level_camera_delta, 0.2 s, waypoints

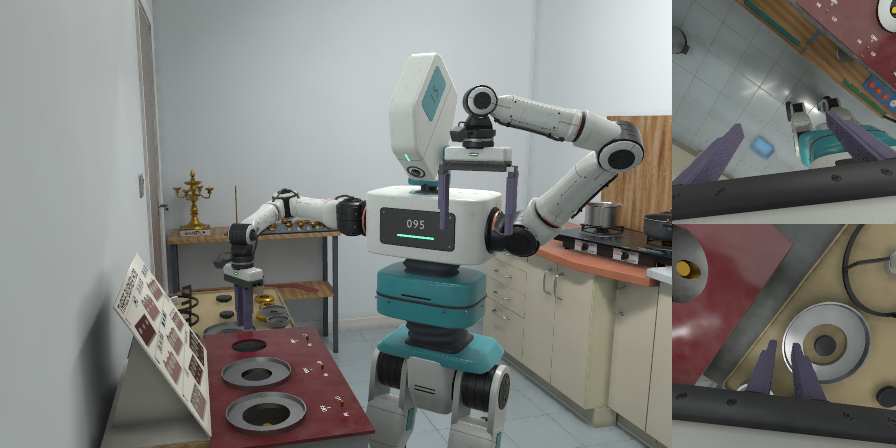R -264 572 1604, 0 100 0, -69 0 73, 23. L 293 223 1218, 0 100 -1, -85 1 53, 128. Base. Camera 638, 0 18 98, 100 1 0

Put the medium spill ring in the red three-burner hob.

R500502500500500500500 L500500500 B500500500
